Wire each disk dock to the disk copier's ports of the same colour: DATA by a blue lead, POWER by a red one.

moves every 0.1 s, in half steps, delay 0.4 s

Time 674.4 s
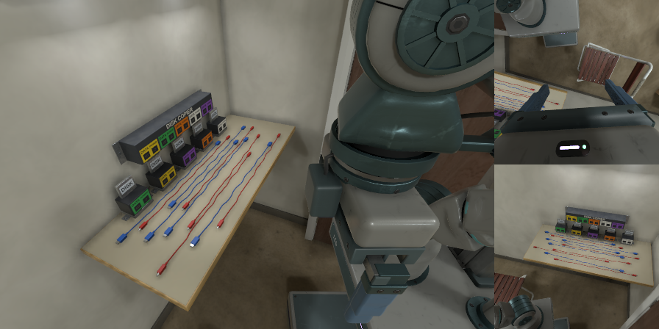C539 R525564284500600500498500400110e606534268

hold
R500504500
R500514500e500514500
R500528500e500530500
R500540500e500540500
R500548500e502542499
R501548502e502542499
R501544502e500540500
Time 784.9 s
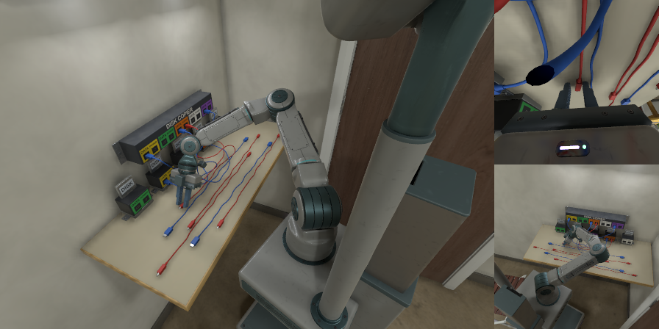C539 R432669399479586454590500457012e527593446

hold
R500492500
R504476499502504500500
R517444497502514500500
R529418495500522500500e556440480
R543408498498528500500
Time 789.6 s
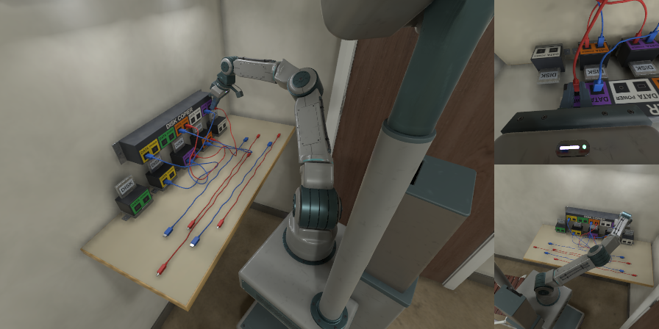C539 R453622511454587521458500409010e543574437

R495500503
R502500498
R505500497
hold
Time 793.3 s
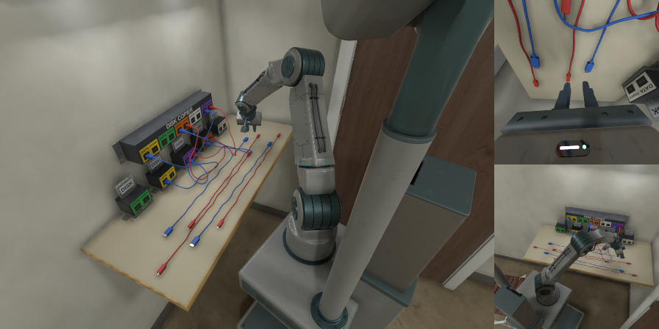C539 R499655507511586549402500522023e534554418

R475512514
R489504506
R498500502500500500500
hold
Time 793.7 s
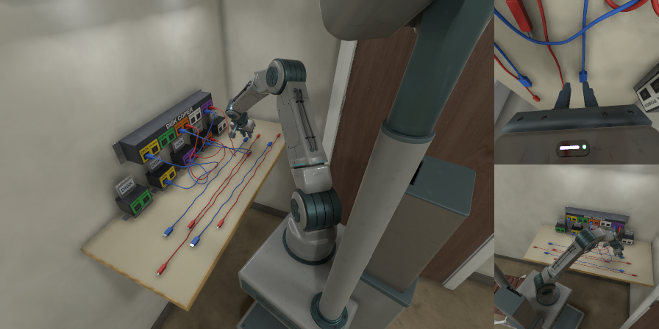C539 R492663510520587546409500541023e525563426

R498500500
hold
hold
hold
R504508503
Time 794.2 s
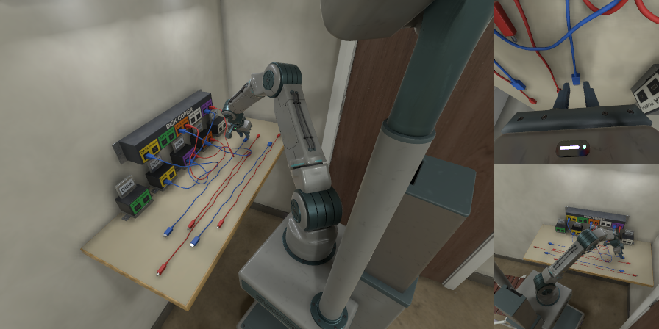C539 R490663511521587545409500542026e524564427

R506516503500498500500
R503520505
R501520504
R502518502
R502514500
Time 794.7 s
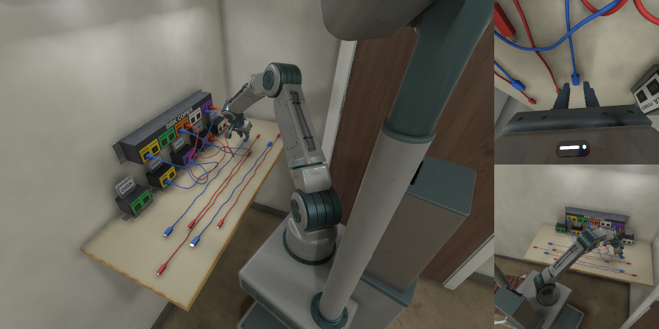C539 R490664511521587546409500542026e524565427

hold
R500504500500500500474
hold
hold
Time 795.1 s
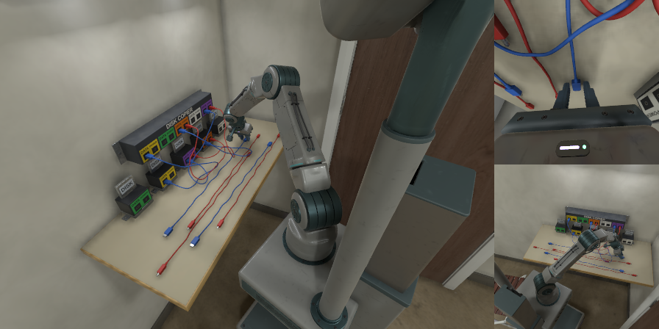C539 R491668512520587546409500541026e523566429

hold
hold
hold
R500494500
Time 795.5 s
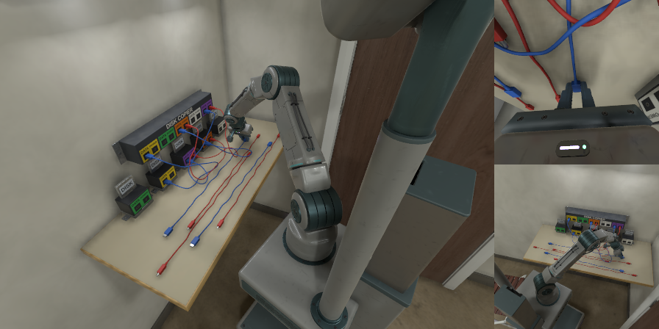C539 R491669512520586546409499541016e523566429

R498486500500496500500
R496474501500486500500
R495470503500476500500
R493472505500470500500
R489478506500464500500
R486482508500462500500
R486484510500464500500
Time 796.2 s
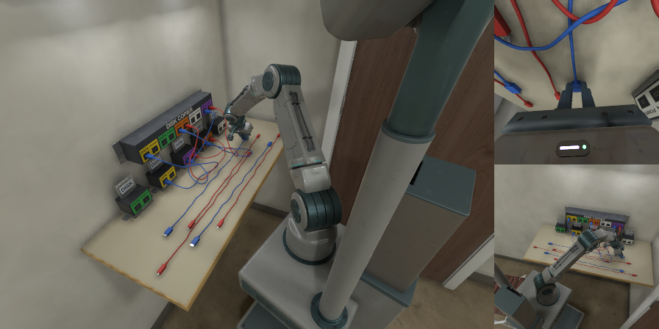C539 R490665512517587547406500534016e526564427

R482484511500464500500e537502509
R479488513500464500500
R479490513500464500500
R478492510500462502500
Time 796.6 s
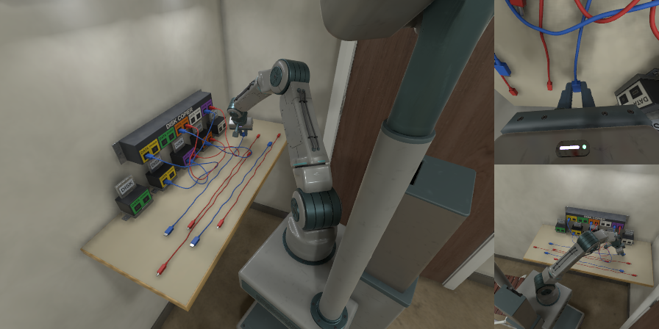C539 R488660513504587550400500508016e532562426

R480494511502462502500
R479496513502464500500
R478500512500464500500
R478500512500462500500
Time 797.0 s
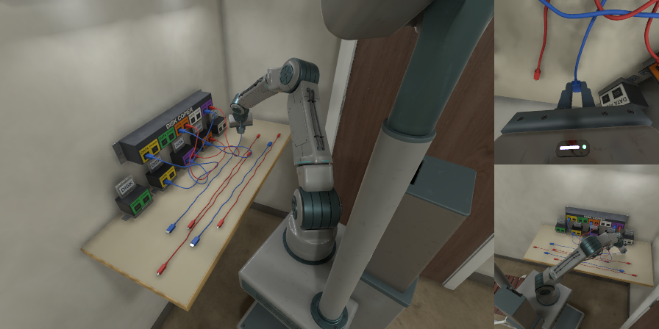C539 R483658516491587549402500481016e540564429

R480502511500462500500
R480504511500464500500
R478506510502464502500e533552530
R480506511502462502500e531558532
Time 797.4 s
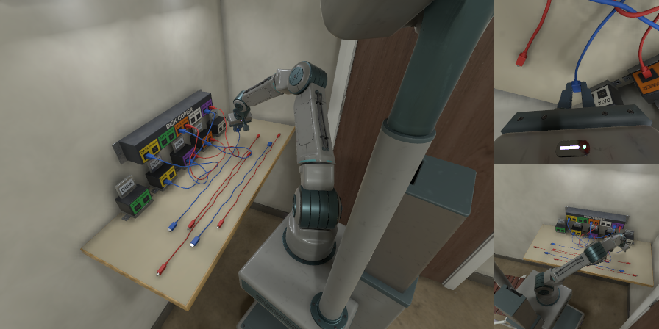C539 R479657518477587545411500454016e547570434

R480506509500462500500e521558530
R478508508500464500500
R478510508500464500500
R478508508500466500500
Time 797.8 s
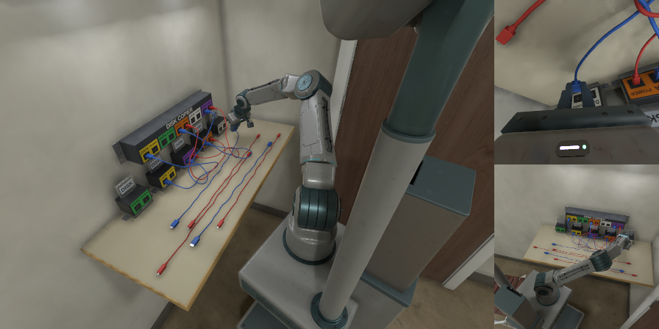C539 R474658521465586537428500431016e554581441

R474508510502476500500
R474506510502486500500
R481504507
R491502505500498500500
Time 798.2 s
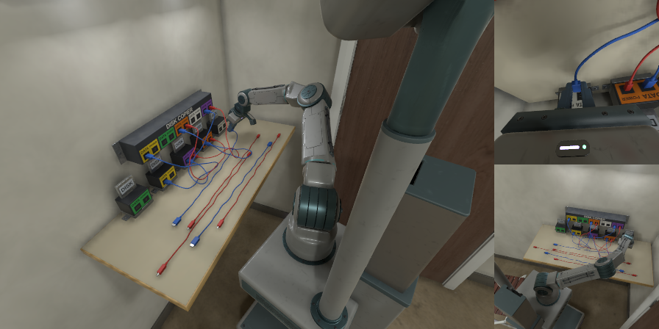C539 R469660523456586525449500414016e555593446

hold
hold
hold
R491500505
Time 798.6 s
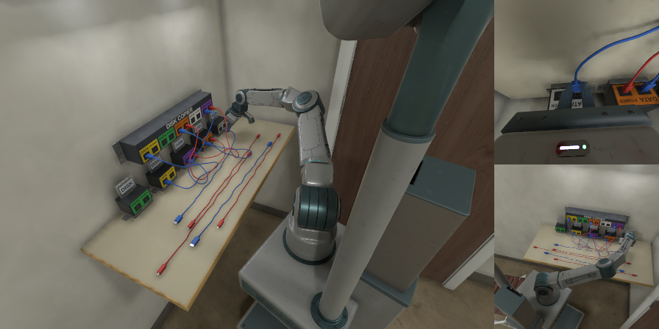C539 R465661524454586521458500409016e551597448

R482500509
R476500510
R478500510
R480500511
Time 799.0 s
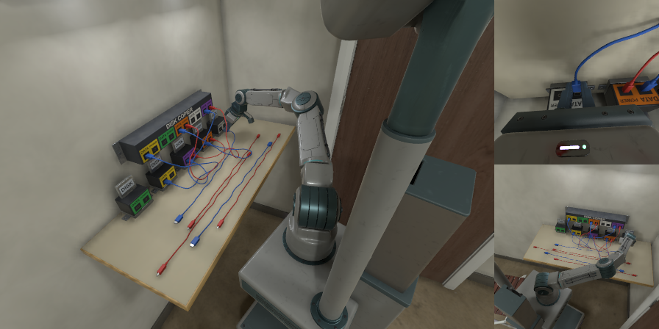C539 R464661525454586521458500409016e550597448

R478500512
R482500511
R484500507
R491500505
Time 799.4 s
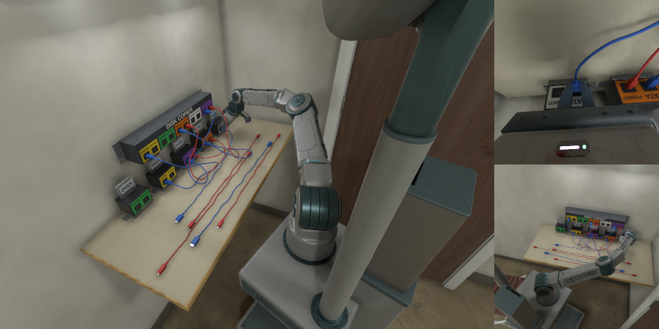C539 R461661526455587520458499409016e545599449

R500500500
R502500498
hold
R500500500
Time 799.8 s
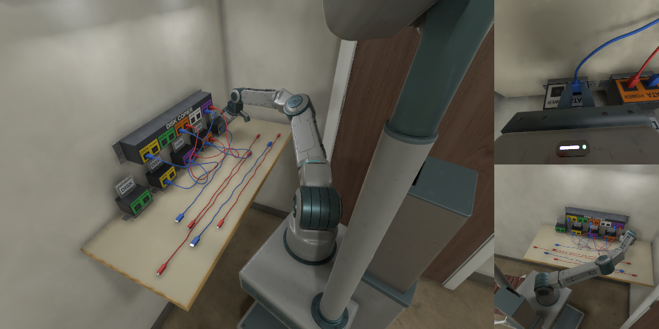C539 R460661527455587520458499409016e545599449

hold
R500500500500500500510
R500500498500500500509
hold
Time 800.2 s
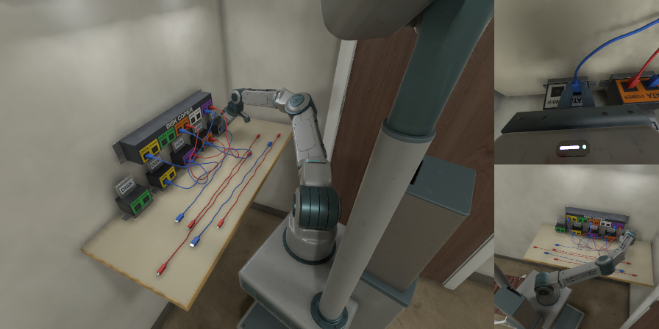C539 R460661527454586521458500409016e546599449

R502498500
R504498501
R509490497500498500500
R520476491500496500500e523490496
R541458477500490500500e549478488
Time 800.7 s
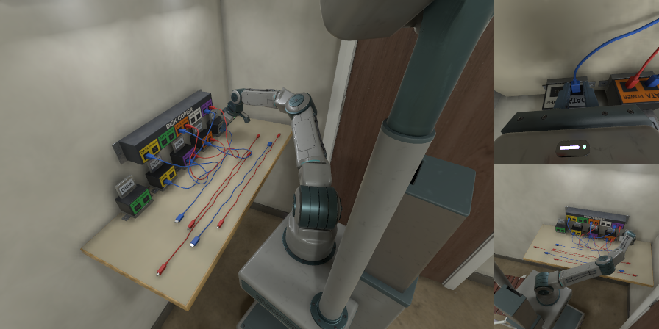C539 R460661526454586521458500409025e546599449

R561444464500482500500e568468482
R573436456500476500500e578466475
R574438448500472500500e580470472
R572442440500472500500e579472467
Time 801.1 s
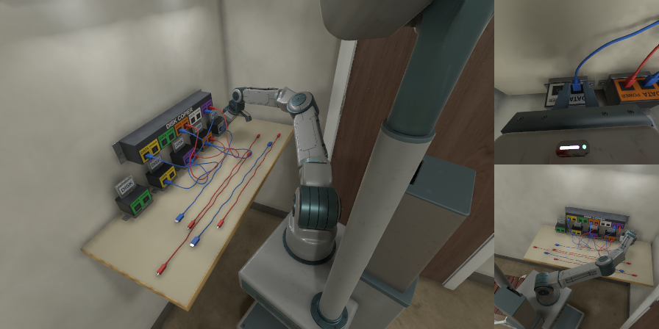C539 R463658525454586520460500408025e552596448

R567444431500472500500
R555450420498470500500
R541460408498470500500
R520474398498470500500
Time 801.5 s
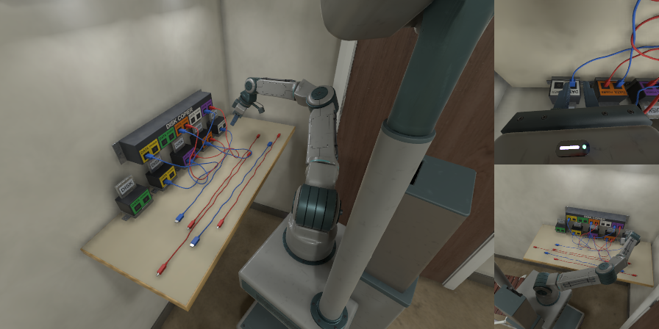C539 R479645515451586512477501403025e569589441

R501486391500470500500e544488469
R481500391500470500500
R471510391498470500500
R462514392498470500500
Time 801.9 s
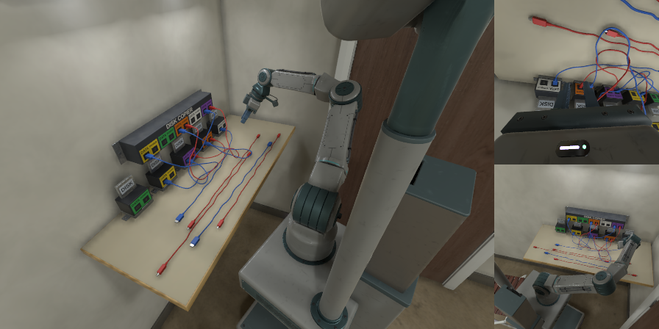C539 R490635497450586501498501400025e583582432

R462514392498472500500
R464516394498472500500e500502502
R466514394500472500500
R468514395500472502500
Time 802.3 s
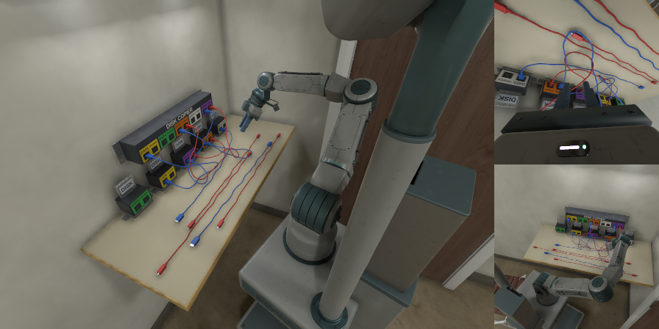C539 R486635473451587490521500402025e587580428

R471512391500472502500
R471514391498472500500
R470514393498472500500e475500514
R470514393500472500500e471502517
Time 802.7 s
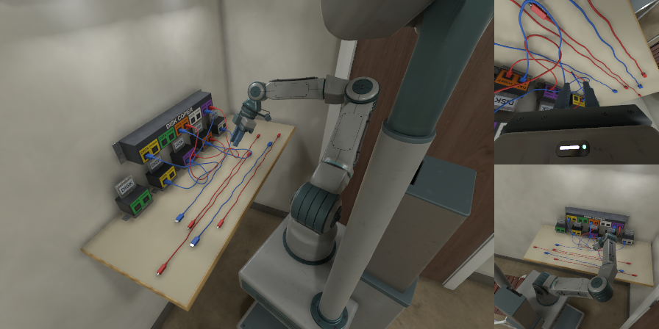C539 R478639450454587480541501409025e587579428

R470514393500472500500
R466518396500472500500
R459524399500472500500
R454530406498472500500
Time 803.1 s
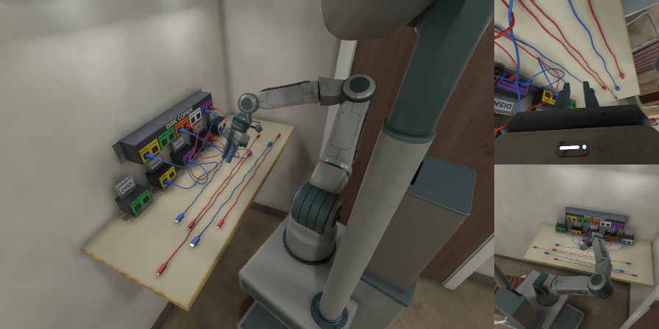C539 R472642426460587471559500419025e582578430

R446534413498472500500
R435540421500472500500
R426544434500472500500e376526533
R419546453500472500500e375544531
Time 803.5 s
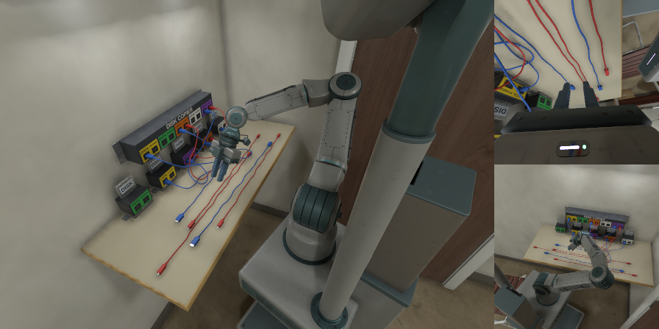C539 R464647403467587463575500434025e567577435

R416546471500474500500
R421536490500480502500
R434526505500488502500
R462514509
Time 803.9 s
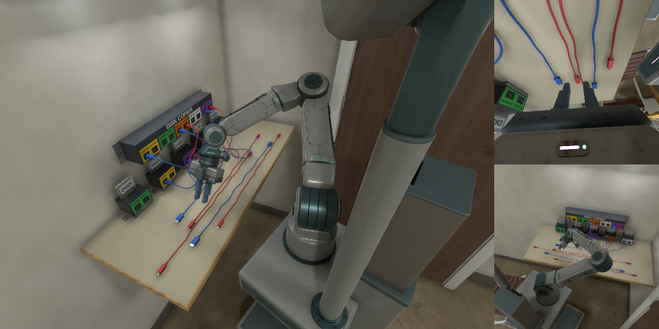C539 R449656387476587456587500451025e540582442

R485504505
hold
hold
hold
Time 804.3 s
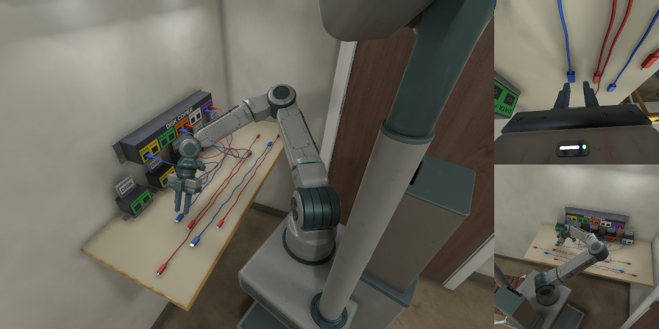C539 R434663385482586453593500463025e524590444

R501510496500504500500
R501520492500508500500
R501522492500506500500
R499522494
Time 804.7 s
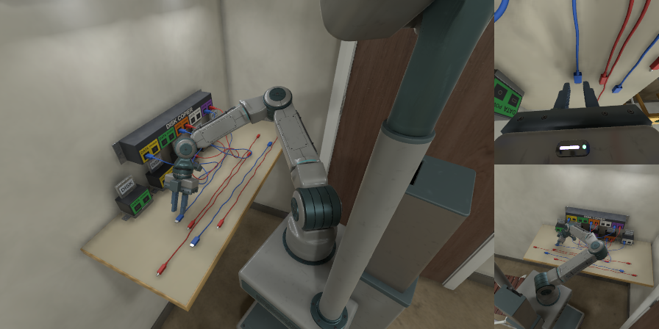C539 R433663386481587454593500463025e524590444

R498518498
R500512500
R500506500
R500502500
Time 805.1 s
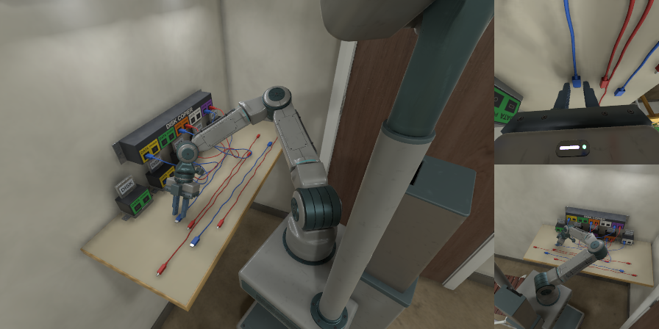C539 R433668384480587454591500460025e523590444

hold
R500502500500500500475
hold
hold
hold
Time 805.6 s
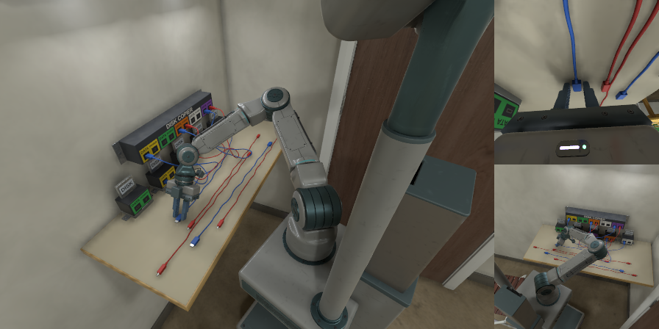C539 R433669384480587454591500460025e522591444

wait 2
R500490500500502500500
R502476500500506500500
R510448500500514500500
R520424502500524500500e550442480
R531412510500530500500e570432474
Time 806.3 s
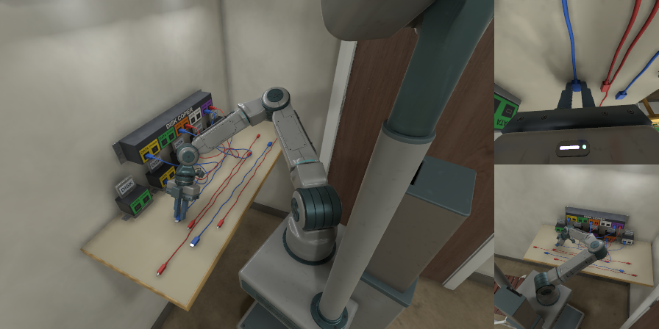C539 R433669384480587454591500460016e523590443

R537412521500534500500e583430466
R538420535500536500500e590438463
R538428551498538500500e589452465
R537438567498538500500e585464466
